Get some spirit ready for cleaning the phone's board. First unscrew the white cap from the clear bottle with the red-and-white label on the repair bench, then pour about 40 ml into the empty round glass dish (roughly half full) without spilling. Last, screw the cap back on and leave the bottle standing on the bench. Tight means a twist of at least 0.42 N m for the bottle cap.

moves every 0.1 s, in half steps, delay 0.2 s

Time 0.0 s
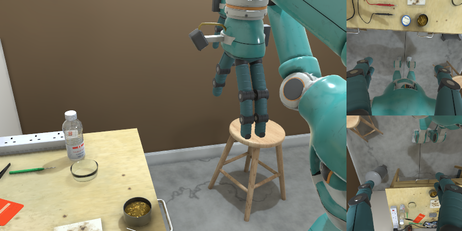C528 R537557455499600499525499403126t500425646i512574647m488574647e580527509 L529556370499600500475500597126t500575645i512426647m488426647e566527312

hold
Re490506505
Re475516510
Re468522512
Re466522511
Rt500501500i500499500m500499500e467522509 Lt500499500i500501500m500501500
R490506498496506501500t500509500i500491500m500491500 L497500501499506502500t500491500i500509500m500509500
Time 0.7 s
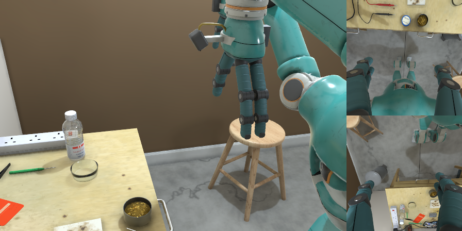C528 R537557455499600499525499403126t500425646i512574647m488574647e576530511 L529556370499600500475500597126t500575645i512426647m488426647e566527312

R475514497488512498500t500512500i500488500m500488500 L492502505499512502500t500488500i500512500m500512500
R455524494478522496500t500511500i500489500m500489500 L484504509499522504500t500489500i500511500m500511500
R437534492468532495500t500508499i500490499m500490499 L478504513498532506500t500491500i500511500m500511500
R419546489458542493500t500507500i500489500m500489500 L471506515497542509500t500493500i500511500m500511500
R402554488448552492500t500506500 L465508519496552511500t500494500i500511500m500511500
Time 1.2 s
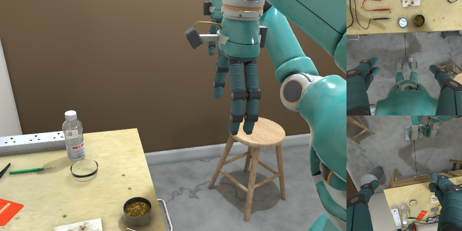C528 R528562453501599484510484402105t500438646i512560647m488560647e568538515 L525556372497600499491500600106t500562646i512439647m488439647e564528314

R397560486440560491500t500506500i500495500m500495500e427656543 L461510520496556511500t500494500i500511500m500511500
R397560484438562490500t500501500i500499500m500499500e426688533 L460510522496558511500t500494500i500511500m500511500
R417550489448554492500t500508501i500491500m500491500e457656518 L468508518496550511500t500493500i500511500m500511500
R446532491463538495500t500500499i500499500m500499500e499582515 L478506513497536509500t500492500i500511500m500511500
R463520495475528497500t500502500i500498500m500498500e529522519 L486502508498524506500t500491500i500511500m500511500
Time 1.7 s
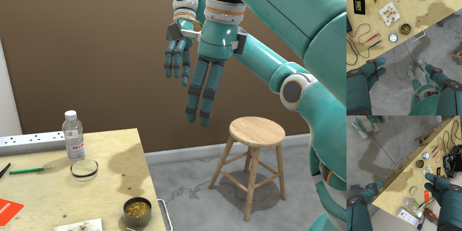C528 R502576449489579439461440430089t500445646i512551647m488551647e553575524 L515559377486599500539506592080t500553646i512456647m488456647e559531319

R467520497478524496500t500500499i500503500m500503500e538490518 L487506506499522504500t500491500i500505500m500505500
R467522497476524496500e543480518 L485506507499522504500t500491500i500505500m500505500
R468520495478524496500e539482516 L485504507498522506500t500491500
R472520494478522496500e534478512 L486502508498522506500t500498499i500504499m500504499
R472520494475522497500e536482513 L486506508499520504500t500486497i500513497m500513497
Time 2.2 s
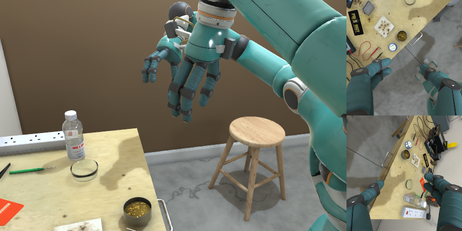C528 R492580447476564427444429456086t500448645i512550647m488550647e562575528 L511559379482598501557510581057t500540646i512466647m488466647e558533320

R472522496478524496500e529480508 L485508507499520504500t500498500i500501500m500501500
R471520498478524496500e525482507 L485504507498522506500t500484497i500509498m500509498
R472520496476524496500e521482506 L485504507498522506500t500502501i500494501m500494501
R466522494470530495500e518478502 L481506510498528506500
R460526492464536493500e515478501 L476510513498534506500
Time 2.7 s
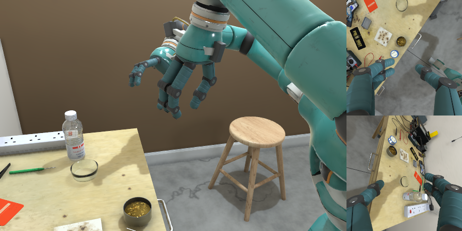C528 R484585446462548421436425485086t500448645i512551647m488551647e569570531 L507561381478597503572514568037t500528644i512474645m488474645e556534321

R458530491462540493500e506488500 L474510512497536508500
R460526492462540494500e500498500 L476508513497536508500
R464524493462538494500e491504497 L476510513497536508500
R466520494463536495500 L477510511497534508500
R470520495468534495500 L479508510497530508500
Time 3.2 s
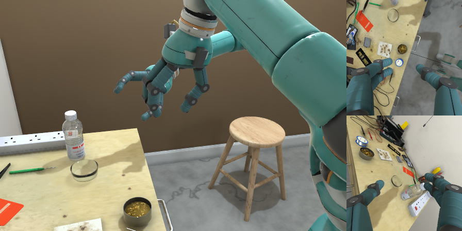C528 R473591443438525426434433533086t500448645i512551647m488551647e570567530 L501563385474596509589520541049t500534645i512467646m488467646e554538322

R476514496474528497500 L482506508498526506500
R481512495476524496500 L485508507499522504500
R482510496478524496500 L486508508499520504500
R482510496478522496500 L487506506499520504500
R482512496478522496500 L487506506498520506500
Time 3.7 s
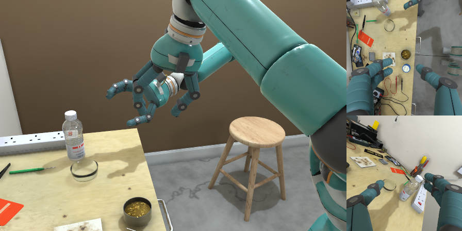C528 R466595443421511440444448565086t500448645i512551647m488551647e565573529 L496565387472595513595526518049t500534645i512467646m488467646e552541323

R481512495476524496500 L484506509498522506500
R481510495474528495500e469562491 L481508510498526506500e496506505
R483510494472528496500e469586486 L482508508499526504500
R484512492472528496500e467596479 L482508508498526506500
R482510491470530495500e466614466 L479510510498528506500
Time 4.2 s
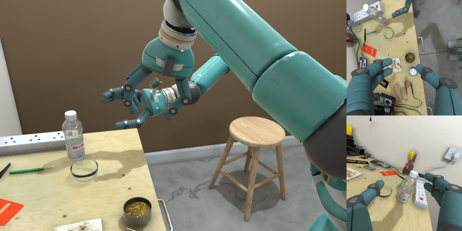C528 R461597442409502459460468586086t500448645i512551647m488551647e557588527 L492567389471594518595530497049t500534645i512467646m488467646e551543325

R479510492464536493500e464648442 L477512511497534508500
R481510493466536494500e466650424 L477512511497534508500
R485508495472528494500e475620423 L482510508498526506500
R491504497482518498500e486574444 L490504505499516504500
R498502499492508499500e495532473 L497502503
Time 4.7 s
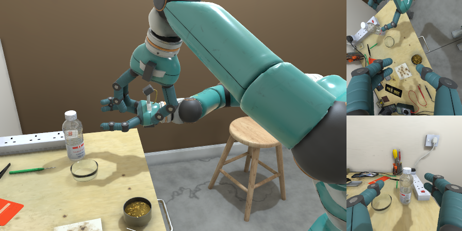C528 R456600441401500484484494599086t500448645i512551647m488551647e550616516 L487569392471593523590535472049t500534645i512467646m488467646e549545326

L497502501500502500500
hold
L500500500
R494504500t500510500i500492500m500492500
R483514500t500514500i500489500m500489500e503528480
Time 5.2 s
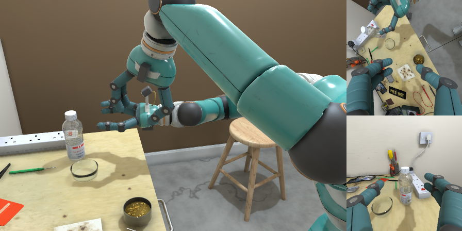C528 R456600441401500490490500599086t500448645i512551647m488551647e548625509 L486570392472593524588535467049t500534645i512467646m488467646e548546327

R467526498i500489500m500489500e505548463
R453534495t500501500i500499500m500499500e502552454
R444534495t500512499i500490499m500490499
R437530496t500503500i500496500m500496500
R442520496t500520496i500484497m500484497
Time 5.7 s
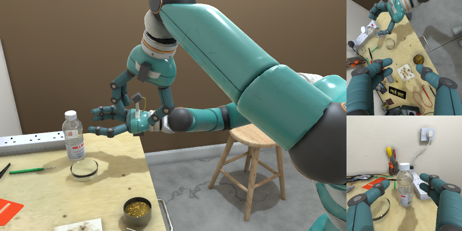C528 R447606440401500490490500599065t500459645i512541647m488541647e549633502 L486570392472593524588535468049t500534645i512467646m488467646e548546327

R453510495t500496500i500501500m500501500
R472504496
R488500498t500489502i500507501
R498500499t500495501e497494503
Ri500501500
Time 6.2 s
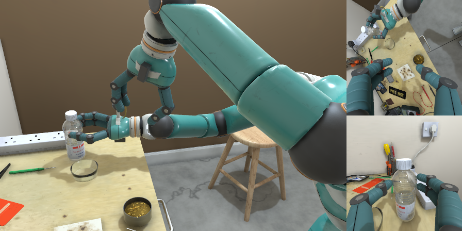C528 R435610439401500490490500599057t500463645i512536646m488536646e544635495 L486570392472593524588535468049t500534645i512467646m488467646e548546327

hold
hold
hold
hold
hold
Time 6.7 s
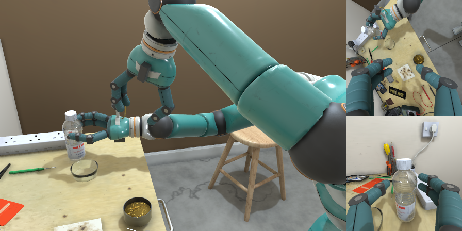C528 R435610439401500490490500599059t500461646i512538646m488537647e544635495 L486570392472593524588535468049t500534645i512467646m488467646e548546327

hold
hold
hold
Rt500502500i500498500m500498500
Rt500505500i500495500m500495500
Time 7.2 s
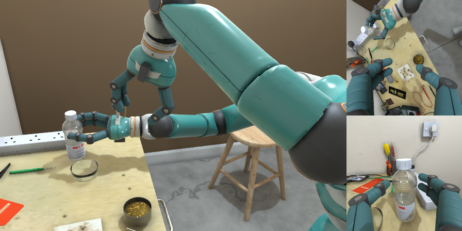C528 R435610439401500490490500599059t500461646i512538646m488537647e544635495 L486570392472593524588535468049t500534645i512467646m488467646e548546327

Rt500505500
Rt500505500i500495500m500495500
Rt500505500i500495500m500495500
Rt500505500i500495500m500495500
Rt500500499i500501500m500495500
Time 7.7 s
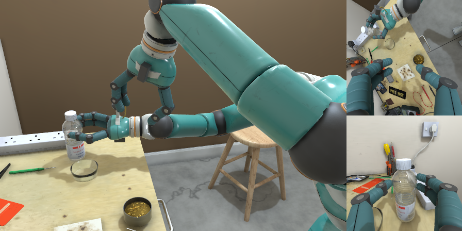C528 R435610439401500490490500599049t500466646i512533647m488532647e544635495 L486570392472593524588535468049t500534645i512467646m488467646e548546327

Rt500503500i500498500m500498500
Rt500519495i500486497m500487497
Rt500534487i500474492m500476492
Rt500541481i500468489m500469489
Rt500538482m500470489
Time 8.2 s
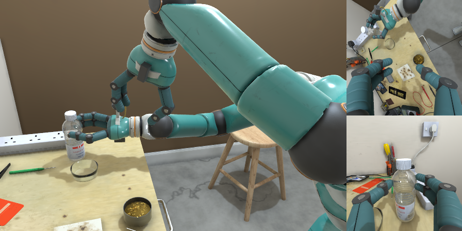C528 R435610439401500490490500599043t500470645i512531647m488529646e544635495 L486570392472593524588535468049t500534645i512467646m488467646e548546327

Rt500538482i500467489m500469488
Rm500469488
Rt500536483
hold
R506492502
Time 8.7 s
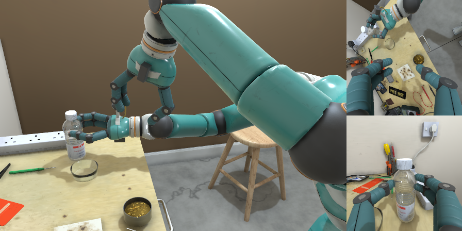C528 R435610439401500490490500599040t500472644i512530646m488528646e544635495 L486570392472593524588535468049t500534645i512467646m488467646e548546327

R514480503
R531468503502500501500
R546464502505498504500
R567466492511494510500e524492534
R583472482517492517500e535498538
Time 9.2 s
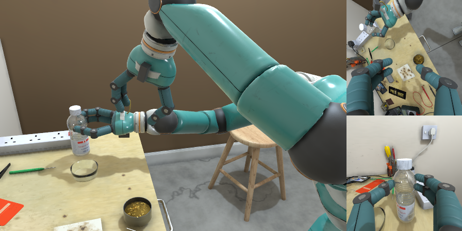C528 R440605440401500490490499599039t500472644i512530646m488528646e544633497 L486570392472593524588535468049t500534645i512467646m488467646e548546327

R590484465520490520500e538510524 L500502500
R587496449521488523500e533520510 L497508501
R577504435520488520500 L495516502
R566508424517490517500 L494522504
R555508414512492513500e498536454 L493524506
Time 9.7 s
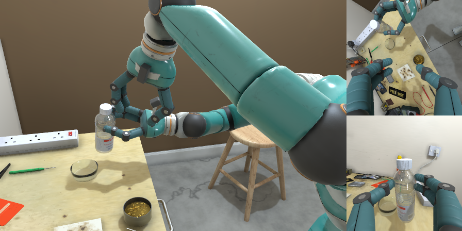C528 R464601429403485479482478596039t500472644i512530646m488527646e553636503 L485572393472593524588535468049t500534645i512467646m488467646e548547327

R548512409509494510500e489536443 L493528506
R537510416506496507500e487534438 L493530506
R525510426503498503500e487530438 L493528506
R517506442501498503500e489520449 L494520504
R511506457 L497514503
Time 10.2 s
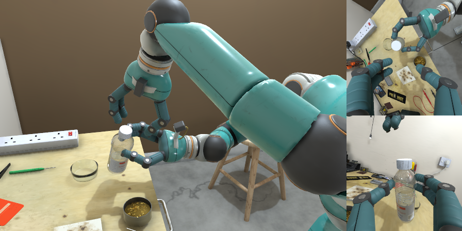C528 R475603409406479473480470593039t500472644i512530646m488527646e552644492 L484578394472593524588535467049t500534645i512467646m488467646e547550327

R506504477 L499508502
R501502492
hold
hold
L495510502497506501500t500498500i500501500m500501500
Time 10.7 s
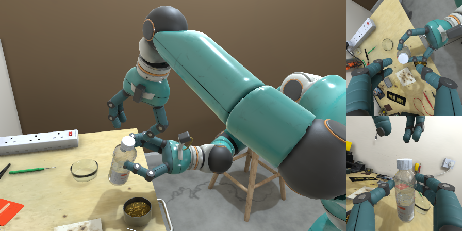C528 R477604401406479472480469593039t500472644i512530646m488527646e550648483 L483581395472593524588535468049t500534645i512467646m488467646e546552327

L491522507497512501500t500495500i500504500m500504500
R500500500 L489536513496518501500
L488544515495522502500t500496500i500505500m500505500
L489540513495520502500t500495499
L490530509497516503500t500484496i500512498m500512498
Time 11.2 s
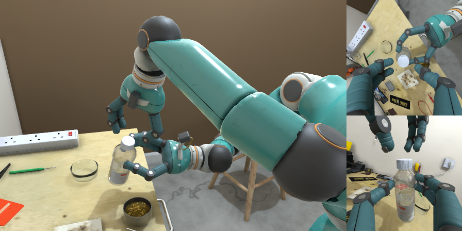C528 R477604401406479472480469593039t500472644i512530646m488527646e550648483 L481588397474593525583535456042t500529646i512471646m488471646e544556330

L496514505t500494499i500504500m500504500
Lt500503501i500499501m500499501
Lt500509502i500495501m500495501
hold
L498500499t500496500i500505500m500505500
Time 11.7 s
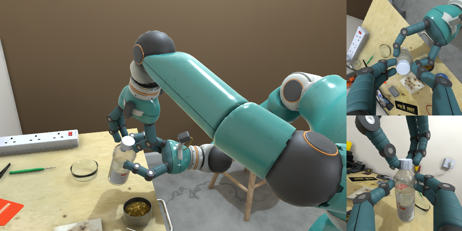C528 R477604401406479472480469593039t500472644i512530646m488527646e550648483 L480592398474593525579536450031t500524645i512476646m488475646e544558330

Lt500495500i500505500m500505500
L499500497
Lt500496500i500505500m500505500
Lt500495500i500505500m500505500
Li500505500m500505500
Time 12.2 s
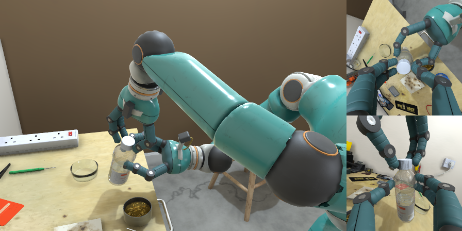C528 R477604401406479472480469593039t500472644i512530646m488527646e550648483 L479592398474593525579536450028t500523645i512478647m488478647e544558330

Lt500499500i500501500m500501500
Lt500486494i500511496m500511496
Lt500472486i500522491m500522491
Lt500463477i500531485m500530485
Lt500465479
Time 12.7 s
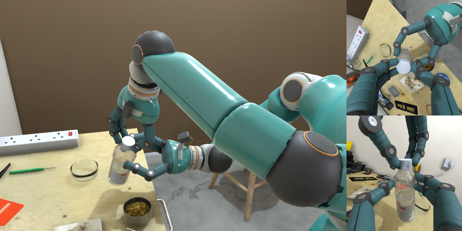C528 R477604401406479472480469593039t500472644i512530646m488527646e550648483 L479592398474593525579536450021t500519645i512481647m488482646e544558330

Lt500465479
Lm500529486
R500500500502500501500 Li500531485
hold
Lt500473486i500524490m500523490
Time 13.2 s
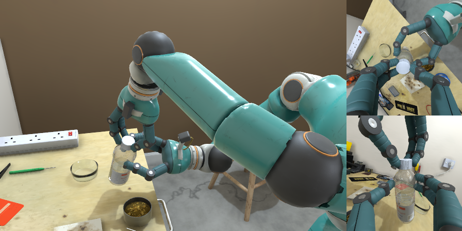C528 R477604401406479472480469593039t500472644i512530646m488527646e550648483 L479592398474593525579536450019t500518644i512481646m488482646e544558330

Rt500536484i500468488 Lt500490497i500509498m500508498
Lt500501500i500499500m500499500
Lt500502500i500498500m500498500
Lt500502500i500497500m500497500
Lt500503500i500496500m500496500
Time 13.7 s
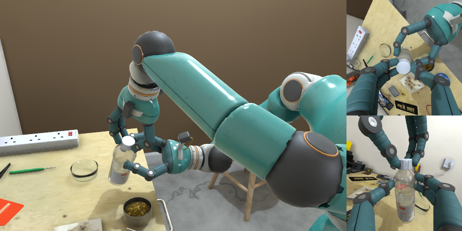C528 R477604401406479472480469593039t500472644i512530646m488527646e550648483 L479592398474593525579536450023t500521645i512480647m488481647e544558330

Lt500506500i500493500m500493500
Lt500507500i500495500
Lt500504501m500496500
hold
hold
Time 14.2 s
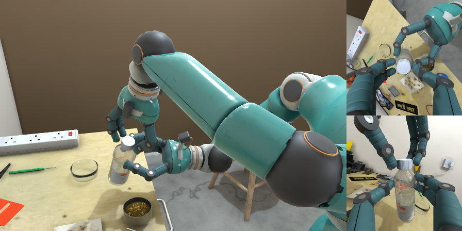C528 R477604401406479472480468593039t500472644i512529646m488527646e550648483 L479592398474593525579536450036t500527645i512474647m488474647e544558330

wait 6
L499500497
hold
hold
hold
Lt500494500i500506500m500505500
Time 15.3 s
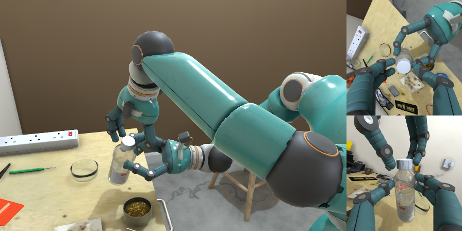C528 R477604401406479472480468593039t500472644i512529646m488527646e550648483 L479592398474593525579536450037t500528646i512473647m488473647e544558330

hold
Lt500494500m500505500
Lt500494500i500506500m500505500
Lt500494500i500506500m500505500
Lt500499500i500501500m500505500
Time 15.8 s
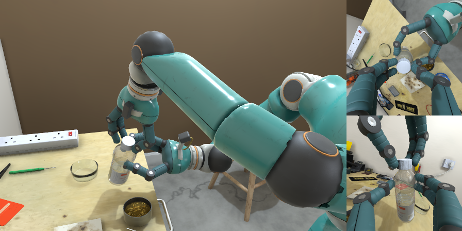C528 R477604401406479472480468593039t500472644i512529646m488527646e550648483 L479592398474593525579536450026t500522646i512479647m488478647e544558330

Lt500500499m500505500
Lt500490496i500508497m500505498
Lt500474489i500520493m500516494
Lt500469485i500524490m500520491
Li500524490m500520491
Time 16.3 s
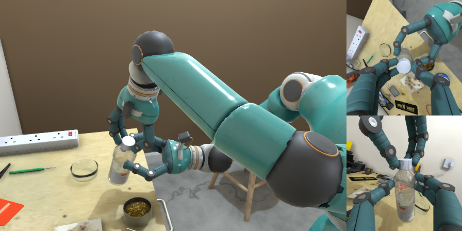C528 R477604401406479472480468593039t500472644i512529646m488527646e550648483 L479592398474593525579536450022t500520646i512480647m488482647e544558330

Lm500520491
Lt500469483i500527488m500523490
Lt500466480i500530486m500525488
Rt500535485i500468487m500469488 Lt500463477i500533484m500528486
L500498500501496498500
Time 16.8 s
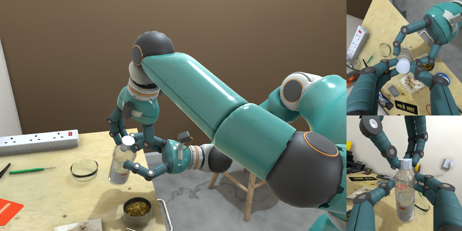C528 R477604401406479472480469593039t500472644i512530646m488527646e550648483 L479592398474593525579536450019t500518645i512480647m488483646e544558330

L501498503503490497500
L501498503504482495500t500466480i500531486m500526488
L502498501507476494500t500471485i500527489m500522491
L502498501509470493500t500468482i500529487m500524489
L500500500510464491500t500465479i500531485m500527487
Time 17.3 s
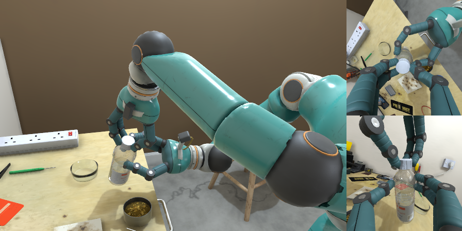C528 R477604401406479472479469593039t500472644i512529646m488527646e550648483 L479592398474593525584534458019t500518645i512480647m488483646e544558330

L499500502510460489500t500464478i500532484m500528486
L501498503510460489500
L500498500510460489500
L500498500510460489500
Ri500465486m500467486 L500500500510458489500
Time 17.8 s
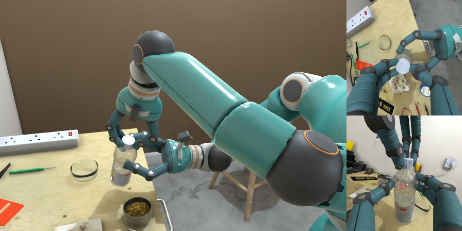C528 R477604401407479470478468592041t500472644i512532647m488528647e550647484 L480592398474593525596528493019t500517645i512480647m488483646e544558330

L500500500512458490500
L498500499512458490500
L498500499510458489500
L500500500507466492500
Lt500469483i500529487m500523490
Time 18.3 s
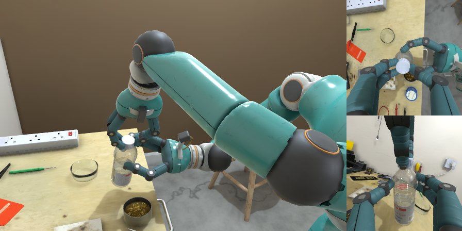C528 R477604401407479471479468592042t500471645i512531647m488528646e550647483 L480591398475593525594518529019t500517645i512480647m488483646e544557331

Lt500474487i500525489m500519492
hold
hold
L499498502508468490500t500478490i500521492m500516494
L499498502515436478500t500481492i500518493m500513495
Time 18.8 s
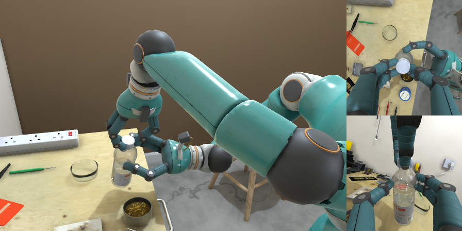C528 R477604401406479472480468593042t500470645i512531647m488528646e550648483 L480591398474593525592516536019t500518645i512480647m488483646e544557331

L499498504518414473500t500483494i500516494m500511496
L501498504519402471500t500485495i500515495m500510497
L501498504522394470500t500486495m500509497
L499500504522392470500i500514495m500508497
L497500503521394471500t500486495
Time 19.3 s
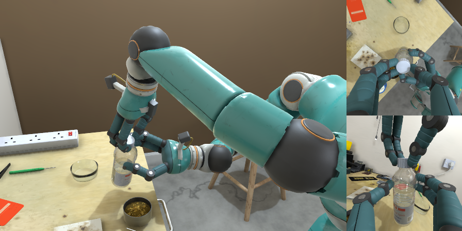C528 R477604401406479472480468593042t500470645i512531647m488528646e550648483 L480591399479595523540487591020t500519646i512480647m488483646e544556335

L497498501522394474500t500487495i500513495
L497498501522392476500i500513496m500507498
L497498501522392476500i500512496
L497500501522392476500t500488496e503490503
L498500499522392476500
